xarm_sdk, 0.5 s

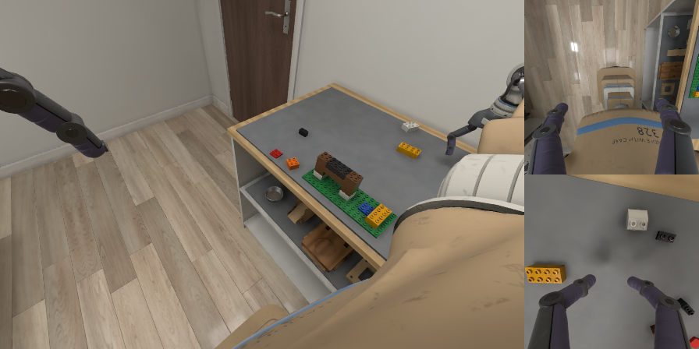R 91 -809 69, 0 0 -100, -99 -12 0, 47, tips 0 -32 146, 0 31 146. L 279 51 399, 0 0 -100, 0 -100 0, 126, tips 0 75 146, 0 -74 147. Base. Head -38 48. Camera 87 -50 510, 53 -41 -74, -62 -79 0
right.set_servo_cartesian([91.3, -809.3, 68.8, 179.8, 0.0, -82.9])
right.set_gripper_position(314)
right.move_thumb(0.0, -31.8, 146.4)
right.move_index(0.0, 31.4, 146.2)
left.set_servo_cartesian([278.6, 50.6, 398.9, -179.9, 0.2, 0.0])
left.set_gripper_position(850)
left.move_thumb(0.0, 74.6, 146.0)
left.move_index(0.0, -74.1, 146.5)
base.move(0.0, 0.0, 0.0)
head.move(-38.0, 47.9)

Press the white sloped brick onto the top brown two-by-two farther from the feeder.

right.set_servo_cartesian([91.2, -811.7, 68.2, 179.8, 0.0, -82.9])
right.set_gripper_position(318)
right.move_thumb(0.0, -31.7, 146.4)
right.move_index(0.0, 32.1, 146.2)
left.set_servo_cartesian([278.1, 49.9, 399.3, -179.8, 0.1, 0.0])
base.move(-23.5, -83.1, -0.2)
